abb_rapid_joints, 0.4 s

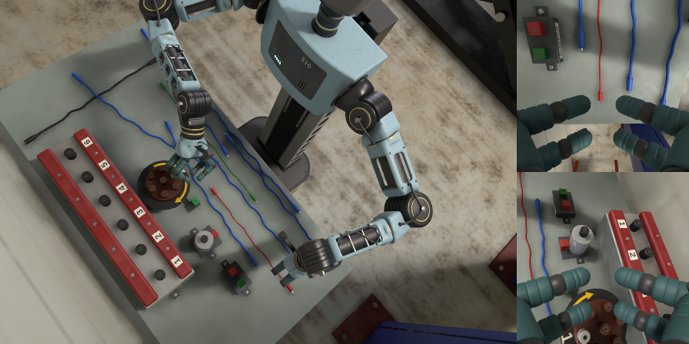R joints 74 28 -81 107 54 -55 90, 516 72 232, 46 56 -69, 89 -25 39, 20, tips 19 -18 109, 19 18 109, -19 18 109, -19 -18 109. L joints 21 73 -16 105 76 -99 18, 423 424 176, 0 0 -100, -100 2 0, 20, tips 19 18 109, 19 -18 109, -19 -18 109, -19 18 109. Torso joints 758. Base. Camera 710 322 1263, -33 -14 -93, -76 62 17
T_ROB_R: MoveAbsJ [74.3,28.4,-80.6,107.0,54.2,-54.7,90.1], vmax, fine, tool0;
T_ROB_R: g_MoveTo 19.7;
T_ROB_R: Set_thumb [18.6,-18.1,109.2];
T_ROB_R: Set_index [18.6,17.9,109.1];
T_ROB_R: Set_middle [-18.6,17.9,109.1];
T_ROB_R: Set_ring [-18.6,-17.9,109.0];
T_ROB_L: MoveAbsJ [21.1,73.0,-16.1,104.9,76.0,-99.3,18.4], vmax, fine, tool0;
T_ROB_L: g_MoveTo 20.1;
T_ROB_L: Set_thumb [18.6,18.3,109.0];
T_ROB_L: Set_index [18.6,-18.1,109.0];
T_ROB_L: Set_middle [-18.6,-17.7,109.2];
T_ROB_L: Set_ring [-18.6,17.7,109.3];
Set_torso [757.8];
Set_base [0.0,0.0,0.0];

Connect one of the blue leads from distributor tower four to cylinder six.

T_ROB_R: MoveAbsJ [71.5,28.5,-77.8,114.1,70.6,-89.4,86.2], vmax, fine, tool0;
T_ROB_R: g_MoveTo 19.6;
T_ROB_R: Set_thumb [18.6,-17.6,109.4];
T_ROB_R: Set_index [18.6,18.2,109.4];
T_ROB_R: Set_middle [-18.6,18.2,109.4];
T_ROB_R: Set_ring [-18.6,-18.2,109.4];
T_ROB_L: MoveAbsJ [21.1,73.0,-16.2,104.9,76.0,-99.3,18.3], vmax, fine, tool0;
T_ROB_L: g_MoveTo 19.8;
T_ROB_L: Set_thumb [18.6,17.6,109.3];
T_ROB_L: Set_index [18.6,-17.6,109.4];
T_ROB_L: Set_middle [-18.6,-17.9,109.4];
T_ROB_L: Set_ring [-18.6,17.9,109.4];
Set_base [0.2,0.2,0.0];
